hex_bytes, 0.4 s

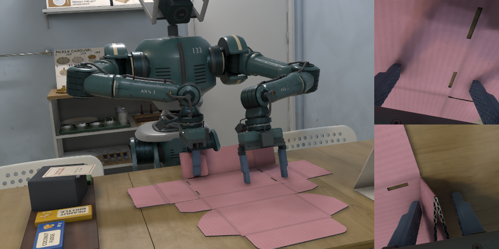R -4 372 1142, 0 100 -1, -26 0 97, 44. L 184 382 1073, 7 97 -25, 96 0 27, 96. Base. Camera 398, -1 21 98, 100 6 0

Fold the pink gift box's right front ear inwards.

7C37E78037F47F47F2FFF800800800800800800209800800800
